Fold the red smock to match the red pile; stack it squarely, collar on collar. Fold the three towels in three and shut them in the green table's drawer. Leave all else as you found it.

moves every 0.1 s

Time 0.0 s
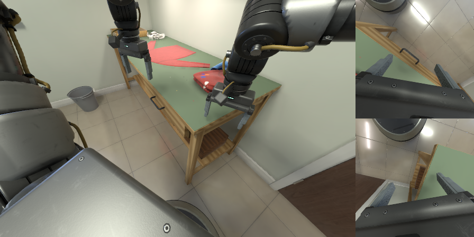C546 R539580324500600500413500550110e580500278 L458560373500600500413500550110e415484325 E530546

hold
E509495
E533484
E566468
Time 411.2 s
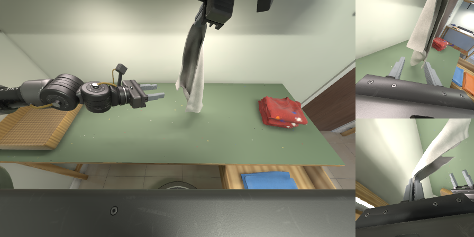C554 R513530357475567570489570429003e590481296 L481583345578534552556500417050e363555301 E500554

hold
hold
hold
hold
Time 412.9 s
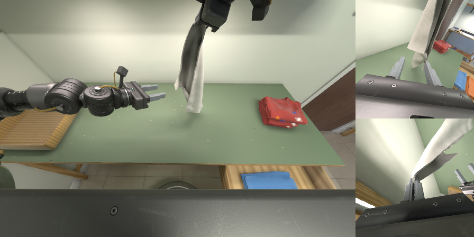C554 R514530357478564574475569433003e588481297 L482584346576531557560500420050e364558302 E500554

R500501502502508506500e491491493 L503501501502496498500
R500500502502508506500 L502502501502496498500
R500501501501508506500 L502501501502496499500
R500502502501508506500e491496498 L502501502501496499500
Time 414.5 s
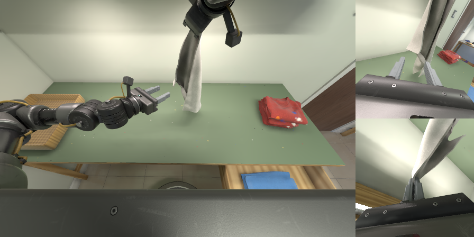C554 R513532360492555583435560454003e575474293 L485586348566521572574500433050e371576304 E500554

hold
hold
hold
hold
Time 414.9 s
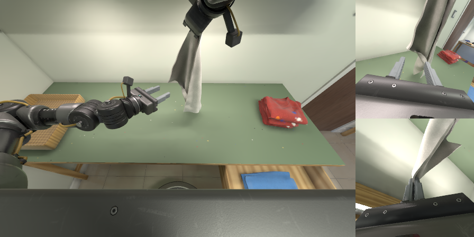C554 R513532360492555583435560454003e575474293 L485586348566521572574500433050e371576304 E500554

hold
hold
hold
hold
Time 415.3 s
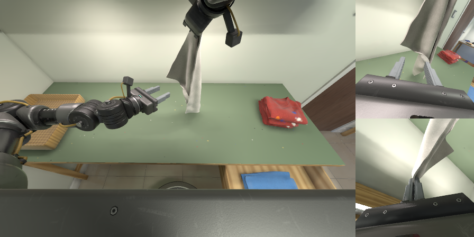C554 R513532360492555583435560454003e575474293 L485586348566521572574500433050e371576304 E500554

hold
hold
hold
hold
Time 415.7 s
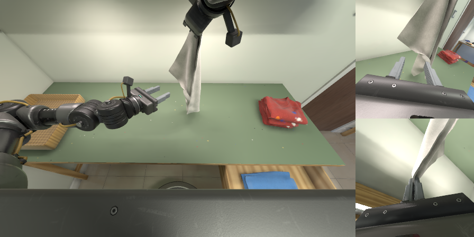C554 R513532360492555583435560454003e575474293 L485586348566521572574500433050e371576304 E500554

hold
hold
hold
hold
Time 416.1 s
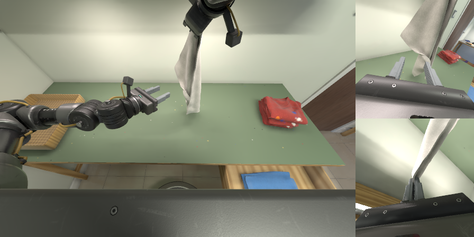C554 R513532360492555583435560454003e575474293 L485586348566521572574500433050e371576304 E500554

hold
hold
hold
hold
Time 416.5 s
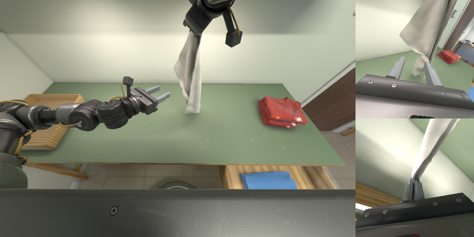C554 R513532360492555583435560454003e575474293 L485586348566521572574500433050e371576304 E500554

hold
hold
hold
hold
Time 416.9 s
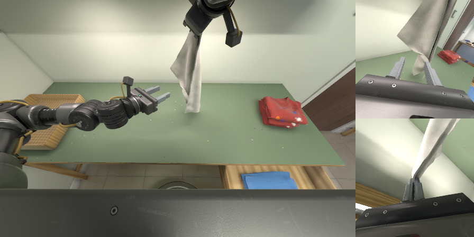C554 R513532360492555583435560454003e575474293 L485586348566521572574500433050e371576304 E500554

hold
hold
hold
hold
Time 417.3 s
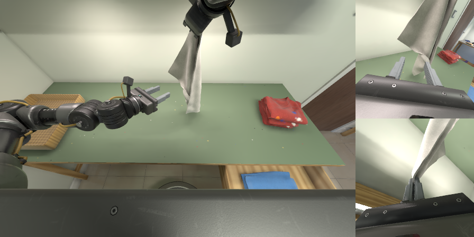C554 R513532360492555583435560454003e575474293 L485586348566521572574500433050e371576304 E500554

hold
hold
hold
hold
L496497508500506500500
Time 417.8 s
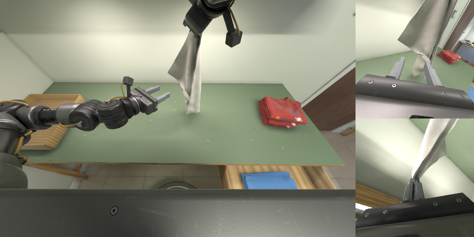C554 R513532360492555583435560454003e575474293 L485586348566521572574500433050e371576304 E500554

L491495517500511500500
R500500500 L486493523500515501500
L485494522499516501500
L485494522499516501500
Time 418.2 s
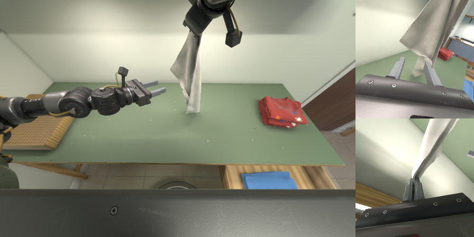C554 R513532360492555583435560454003e575474293 L481584355577521560561500421050e364565300 E500554

L486494522499516501500
L488494522500516500500
L491494523500516500504e502486505
L496497523499516501500e510488513
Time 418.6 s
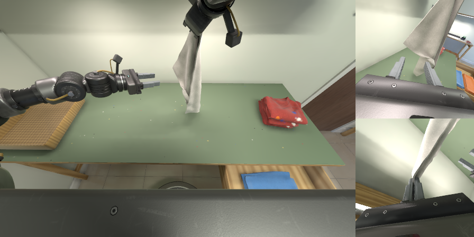C554 R513532360492555583435560454003e575474293 L476582364588522542543500410050e362560299 E500554

L501497523500517501500
L506499523500518501500
L508500522500517501500
L506500515499511501500
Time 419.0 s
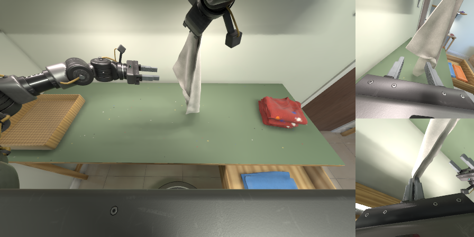C554 R513532360492555583435560454003e575474293 L477581373595523521521500402054e370558308 E500554

L502499506500505501500
hold
hold
hold
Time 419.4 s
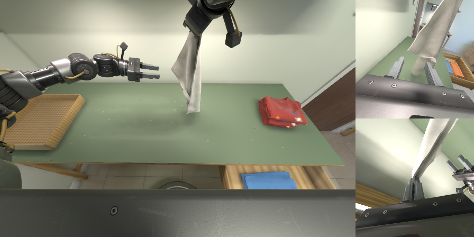C554 R513532360492555583435560454003e575474293 L477581374596524516517500401054e372557310 E500554

L501501500
hold
hold
hold
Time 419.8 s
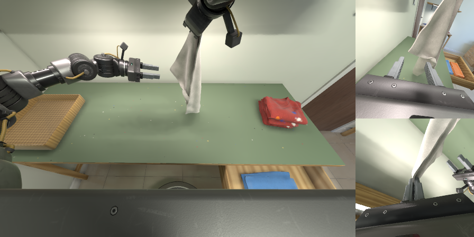C554 R513532360492555583435560454003e575474293 L478581374596524516517500401054e372557309 E500554

hold
hold
hold
hold
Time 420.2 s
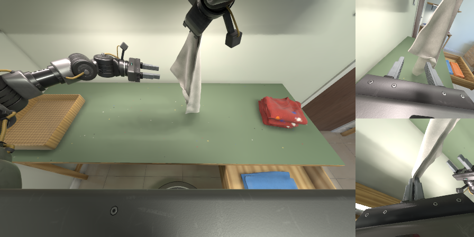C554 R513532360492555583435560454003e575474293 L478581374596524516517500401054e372557310 E500554

hold
hold
hold
hold
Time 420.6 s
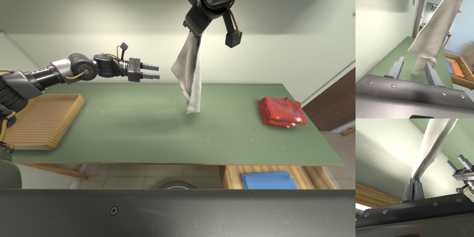C554 R513532360492555583435560454003e575474293 L478581374596524516517500401054e372557310 E500554

hold
hold
hold
hold
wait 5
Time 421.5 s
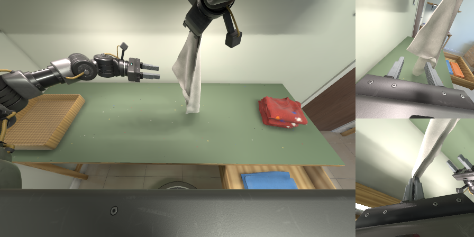C554 R513532360492555583435560454003e575474293 L478581374596524516517500401054e372557310 E500554

hold
hold
hold
hold
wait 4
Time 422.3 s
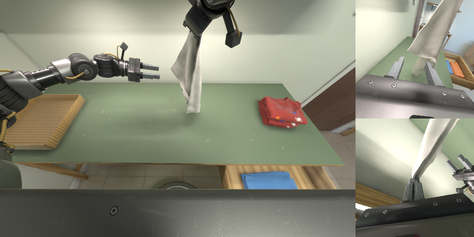C554 R513532360492555583435560454003e575474293 L478581374596524516517500401054e372557310 E500554

hold
hold
hold
hold
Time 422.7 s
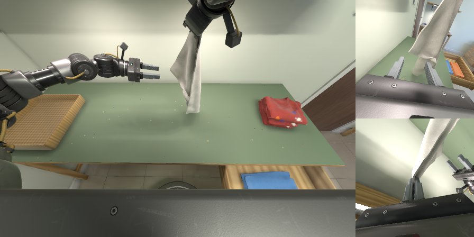C554 R513532360492555583435560454003e575474293 L478581374596524516517500401054e372557310 E500554

hold
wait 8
L505500506500506500500
L509500512500512500500
L513500516500516500500
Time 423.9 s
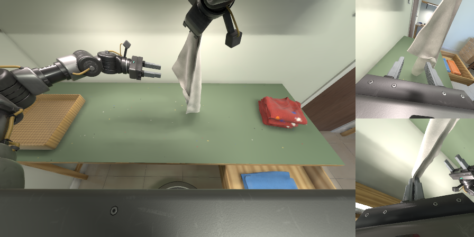C554 R513532360492555583435560454003e575474293 L480581377597524507507500400054e377556313 E500554

L513500517500517500500
L513499516500517500500
L513500515500516500500
L513500513500516500500
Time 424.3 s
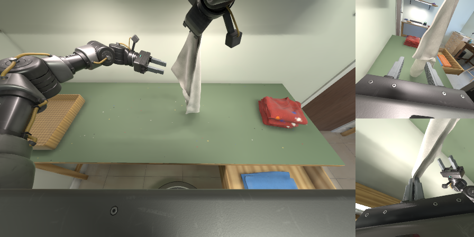C554 R513532360492555583435560454003e575474293 L485581383596524485484500401054e394553324 E500554

L514501509500516500500
L515501504500514500500
L516502499500511501500
L516504494500509501500
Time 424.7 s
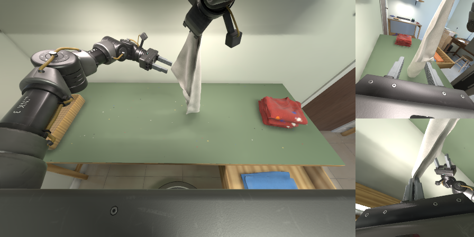C554 R513532360492555583435560454003e575474293 L490582384592524468467500406054e413552330 E500554

L516504491500508500500
L517505489500509500500
L516504490500508500500
L511503493500506500500
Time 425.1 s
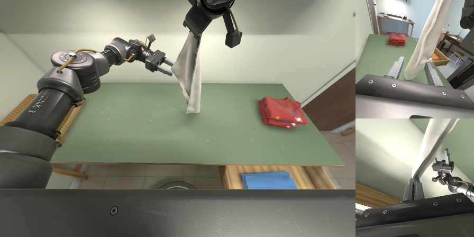C554 R513532360492555583435560454003e575474293 L496584381587524458457500410054e423554332 E500554

hold
hold
hold
L500500500
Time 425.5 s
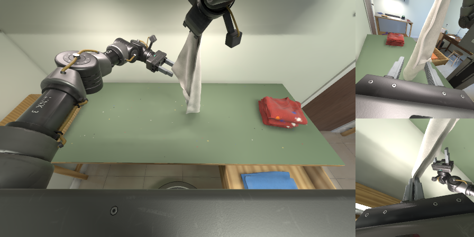C554 R513532360492555583435560454003e575474293 L497584380587524457455500410054e426554332 E500554

hold
hold
hold
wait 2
L500500500500500500460
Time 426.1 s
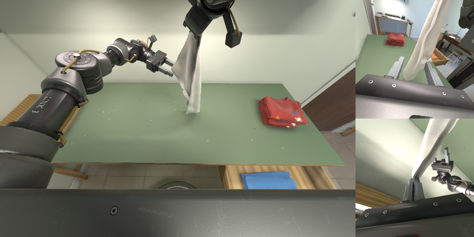C554 R513532360492555583435560454003e575474293 L497584380587524457456500410054e426554332 E500554

L500500500500500500460
L500500500500500500460
L500500499500500500460
hold
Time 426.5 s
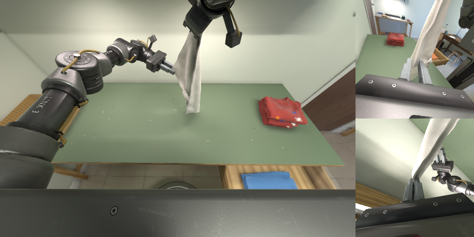C554 R513532360492555583435560454003e575474293 L497584380587524457456500410014e426555332 E500554

hold
hold
hold
hold
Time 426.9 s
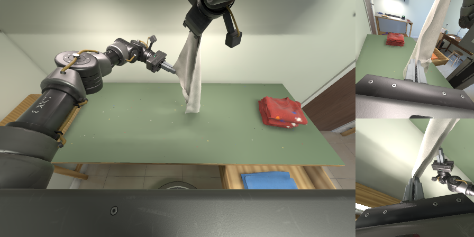C554 R513532360492555583435560454003e575474293 L497584380587524457456500410003e425554332 E500554

hold
hold
hold
hold
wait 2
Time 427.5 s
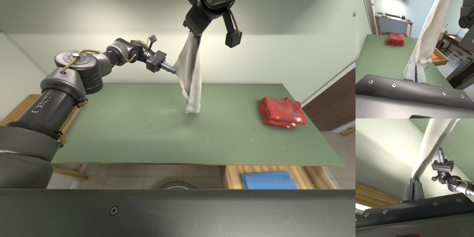C554 R513532360492555583435560454003e575474293 L497584380587524457456500410003e425554332 E500554

hold
hold
R501500499500499501500 L500499499500499500500
R503501495499494503500 L496498491501496502500
R505503489498489506500 L492496482502493505500
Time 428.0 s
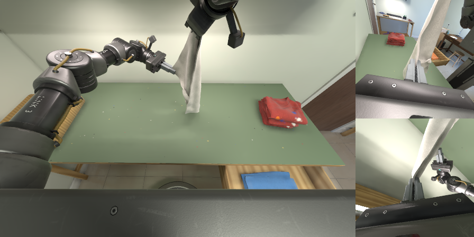C554 R514532359487555582436558450003e578475293 L496584378588526460459500409003e421553331 E500554

R506504485497485507500 L488494475503491506500
R506504484496484508500e556519500 L487493472503490507500
R507504485496483508500 L486492472502489507500e444489480
R507504485496483508500 L486492473502490507500
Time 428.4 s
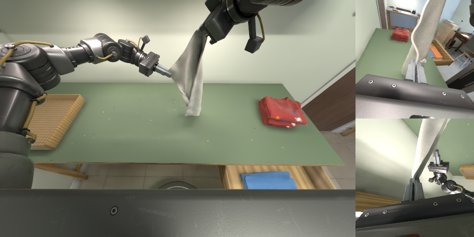C554 R516534354464556575443550435003e598481293 L491581368590535473472500404003e398546325 E500554

R508504485496484507500 L486491474503491508500
R509504486495485505500 L485488475505492509500
R509504486495486504500 L484486475505493509500
R509504486495486503500 L484486474505493509500
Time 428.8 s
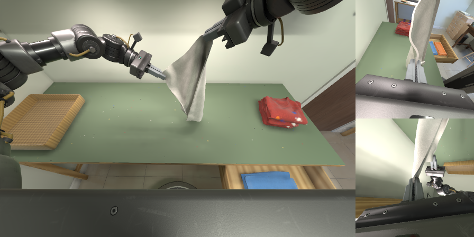C554 R520536348447557563453542422003e615492292 L485577359588546485482503402003e383540317 E500554

R509505487495486503500 L484486475505493510500
R510505487495486503500 L484485476506493510500
R509505487495486503500 L484484477506493510500
R509504488496487503500 L485484478505494510500
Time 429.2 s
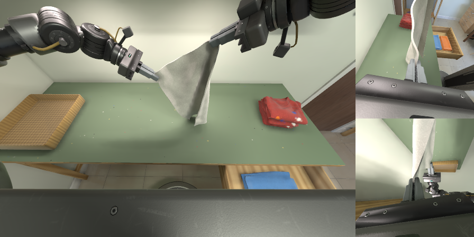C554 R523538343435558548467535412003e626502290 L479571349582558497490509401003e374532309 E500554

R507504489497488502500 L486483479505495510500
R506503490497490501500 L488482482504495509500
R504503491497491500500 L490480484504496509500
R503503492498491500500e506505496 L490479485504496509500
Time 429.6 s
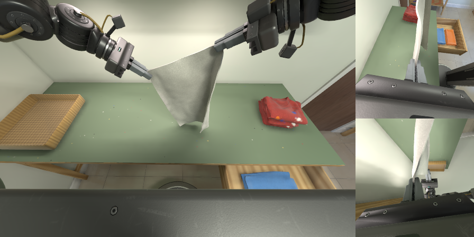C554 R526539339428559537479532408003e632508288 L475564342574567506495514401003e370523303 E500554

R503504492498491500500 L491479485504496509500
R504503492498492500500 L491479485504496509500
R504503492498492500500 L492479486504496509500
R503503492498492500500 L493479488504496509500
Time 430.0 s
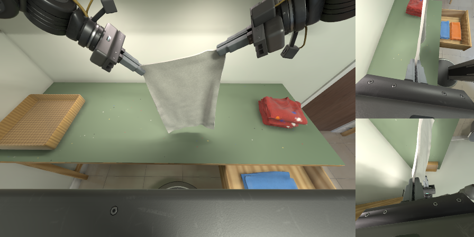C554 R527540336425560527489529405003e634511287 L471556337565575514499519402003e370513298 E500554

R502503493498493499500 L495480490504497508500
R501502494498495499500 L496480492503498507500
R501502495498496499500 L496480494503498507500
R500502495498496499500 L497480495503498507500
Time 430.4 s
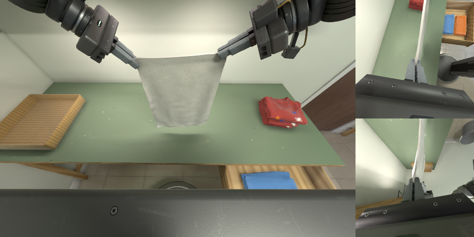C554 R527541334423561521496527404003e635512287 L470548334557580519500523403003e373505294 E500554

R501502496499496499500 L498481495503498507500e512475491
R501502496499497499500 L499481495503498507500
R501502497499498499500 L499487497
hold
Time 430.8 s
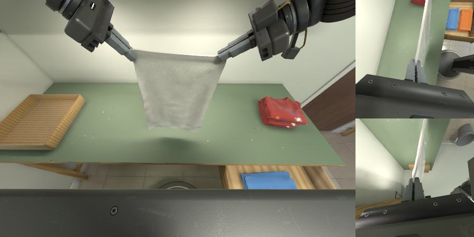C554 R527542333423562517499526403003e634512288 L469542333550584523500526403003e377496291 E500554

hold
hold
hold
hold
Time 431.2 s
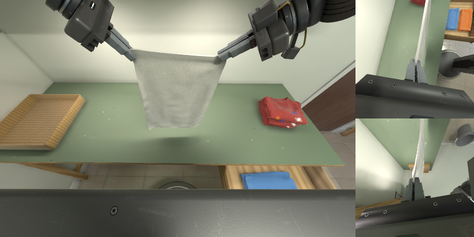C554 R527542333423562517500526403003e635512288 L469542333550584522500526403003e377496291 E500554

hold
hold
hold
hold
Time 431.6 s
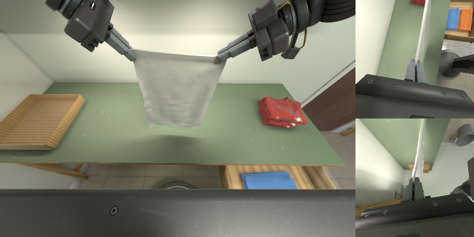C554 R527542333423562517500526403003e635512288 L469542333550584522500526403003e377496291 E500554

hold
hold
hold
hold
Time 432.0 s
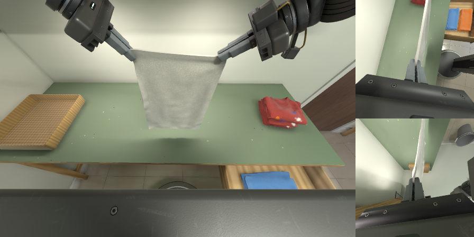C554 R527542333423562517500526403003e635512288 L469542333550584522500526403003e377496291 E500554

hold
hold
hold
hold
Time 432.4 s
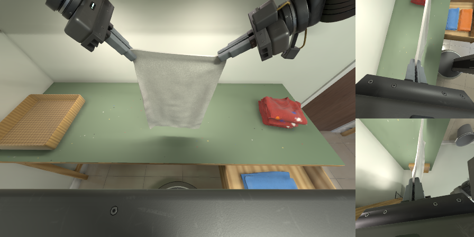C554 R527542333423562517500526403003e635512288 L469542333550584522500526403003e377496291 E500554

hold
hold
hold
hold
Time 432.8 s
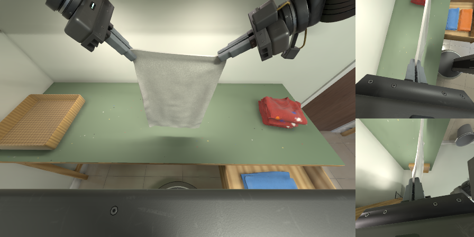C554 R527542333423562517500526403003e635512288 L469542333550584522500526403003e377496291 E500554

hold
hold
hold
hold
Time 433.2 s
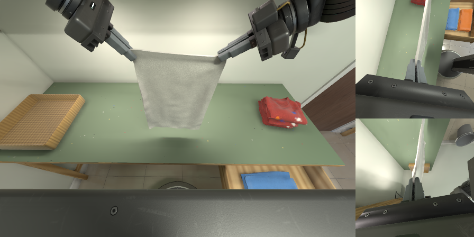C554 R527542333423562517500526403003e635512288 L469542333550584522500526403003e377496291 E500554

hold
hold
hold
hold
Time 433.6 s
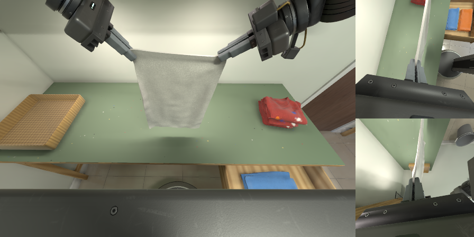C554 R527542333423562517500526403003e635512288 L469542333550584522500526403003e377496291 E500554

hold
hold
hold
hold
hold
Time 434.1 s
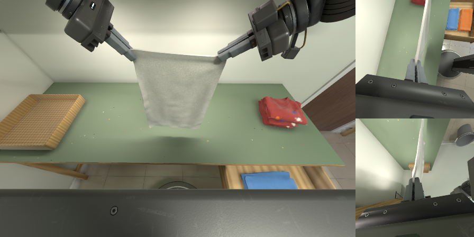C554 R527542333423562517500526403003e635512288 L469542333550584522500526403003e377496291 E500554

hold
hold
hold
hold
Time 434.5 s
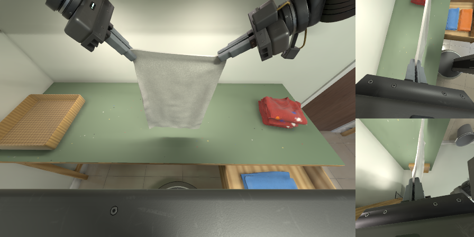C554 R527542333423562517500526403003e635512288 L469542333550584522500526403003e377496291 E500554

hold
R499500495 L498502495
R498500491501500500500 L497504491501500500500
R497500488 L496506488
R497501488 L496506488502500500500
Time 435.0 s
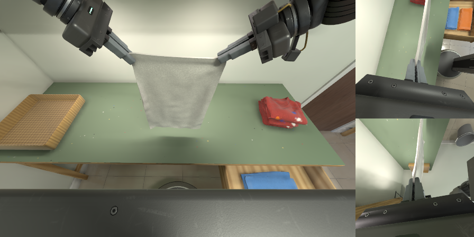C554 R527542330423562518499527404003e635512287 L468544330550583523500527404003e375497290 E500554

R497501488501499500500 L496506489
R497501489502499499500 L496506489502500500500
R498502489 L497506489
R498503489501500500500 L497507489
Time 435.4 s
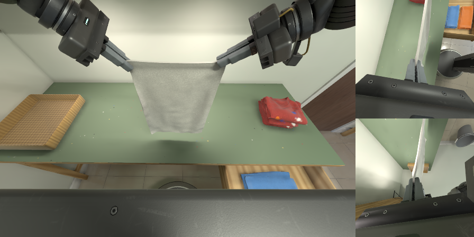C554 R525543326424562518500528404003e636512286 L467546326550583525500529404003e373499288 E500554

R498506490 L497509490
R499508491 L498510491
R500511493 L499512493
R501513494 L500513495
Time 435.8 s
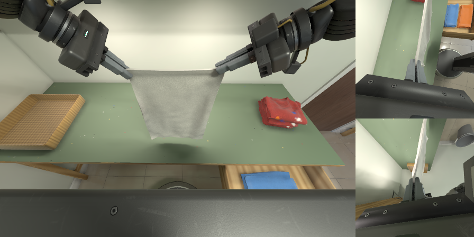C554 R525546322423561519499529404003e637513286 L466550322550583525500529404003e371500288 E500554

R501515497499500499500 L500515498
R501516500498500499500 L500516500499500500500
R500517504e499505504 L499517504498500500500e500506505
R500519508497500500500e499506506 L499518508497500501500
